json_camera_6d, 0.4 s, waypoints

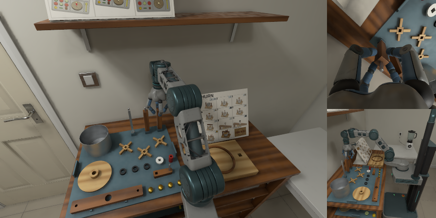R -27 9 857, 0 79 62, -97 14 -18, 40, tips 0 -29 157, 30 0 158, 0 29 158, -29 0 158. Base. Head -13 38. Camera 709, 0 -79 -62
{"arm": {"position": [-0.027, 0.009, 0.857], "rotation": [0.227, 0.599, -0.768, -0.974, 0.140, -0.178], "gripper": 0.040, "thumb": [0.000, -0.029, 0.157], "index": [0.030, 0.000, 0.158], "middle": [0.000, 0.029, 0.158], "ring": [-0.029, 0.000, 0.158]}, "base": [0.000, 0.000, 0.000], "head": [-0.229, 0.664]}

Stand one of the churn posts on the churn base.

{"arm": {"position": [-0.027, 0.009, 0.857], "rotation": [0.235, 0.599, -0.765, -0.972, 0.145, -0.185], "gripper": 0.029, "thumb": [0.000, -0.024, 0.157], "index": [0.024, 0.000, 0.158], "middle": [0.000, 0.023, 0.158], "ring": [-0.023, 0.000, 0.158]}, "base": [0.000, 0.000, -0.001], "head": [-0.226, 0.663]}
